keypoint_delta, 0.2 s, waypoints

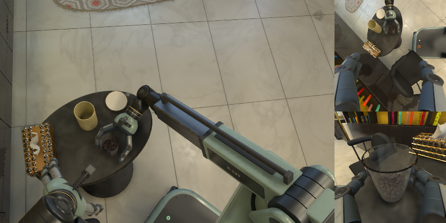R -84 1118 278, -55 34 -76, -81 0 58, 87, tips 0 -62 146, 12 42 146, -12 42 146. L -125 728 89, -2 94 33, 76 23 -61, 126, tips 0 75 145, 12 -74 147, -12 -74 147. Camera 1880, 11 93 36, 99 -12 0

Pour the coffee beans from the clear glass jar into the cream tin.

R500500500497500503504500498t500500500i500495500m500495500 L500500500
